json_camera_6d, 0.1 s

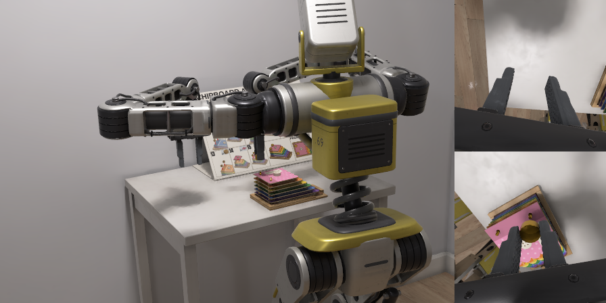R 93 8 1753, 5 96 28, -17 -27 95, 24. L -104 28 1710, 5 96 29, 95 -14 28, 40. Base. Camera 653, -5 -96 -29
{"right": {"position": [0.093, 0.008, 1.753], "rotation": [-0.984, 0.098, -0.146, -0.168, -0.271, 0.948], "gripper": 0.024}, "left": {"position": [-0.104, 0.028, 1.710], "rotation": [-0.308, -0.262, 0.915, 0.950, -0.136, 0.281], "gripper": 0.040}, "base": [0.000, 0.000, 0.000]}

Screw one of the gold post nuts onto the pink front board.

{"right": {"position": [0.095, 0.027, 1.758], "rotation": [-0.985, 0.097, -0.146, -0.167, -0.271, 0.948], "gripper": 0.001}, "left": {"position": [-0.104, 0.028, 1.710], "rotation": [-0.308, -0.262, 0.915, 0.950, -0.136, 0.281], "gripper": 0.040}, "base": [0.000, 0.000, 0.000]}
